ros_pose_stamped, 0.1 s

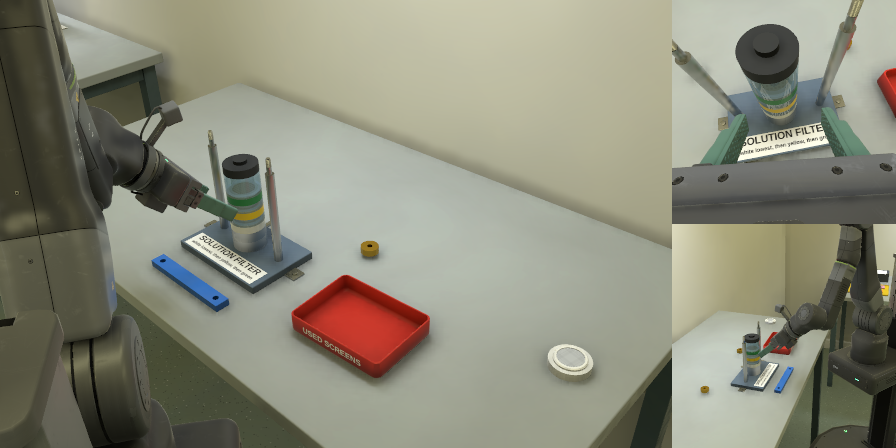R 484 -115 122, 36 -63 -69, -87 -50 0, 76. Camera -444 -193 668, 83 -10 -55, -14 -99 -4
pose: {position: {x: 0.4841, y: -0.1155, z: 0.1221}, orientation: {x: 0.797, y: -0.459, z: 0.339, w: 0.198}}
gripper: {position: 0.0762}

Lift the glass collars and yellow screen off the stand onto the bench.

pose: {position: {x: 0.4978, y: -0.1320, z: 0.1114}, orientation: {x: 0.810, y: -0.411, z: 0.372, w: 0.192}}
